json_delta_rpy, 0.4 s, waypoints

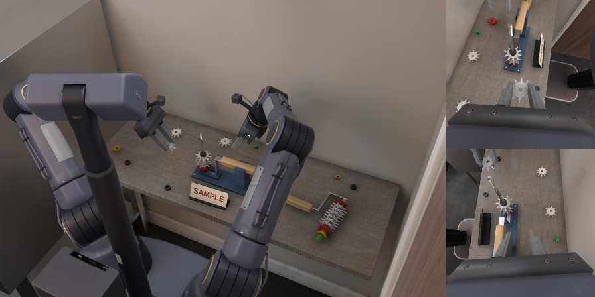R 567 31 145, -6 50 -87, 99 11 0, 36. L 468 236 142, 7 -53 -85, -99 -13 1, 31. Base. Camera -430 -478 1192, 63 36 -69, 46 -89 -4

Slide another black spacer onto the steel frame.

{"right": {"position": {"x": 57.7, "y": -131.2, "z": -6.8}, "rotation": {"roll": 0.0, "pitch": 0.2, "yaw": -25.7}}, "left": {"position": {"x": 39.5, "y": -86.7, "z": 94.0}, "rotation": {"roll": -2.6, "pitch": -0.7, "yaw": -7.5}, "grip": 0.00}, "base": {"forward": -0.1, "left": -0.1, "turn_left": 0.0}}
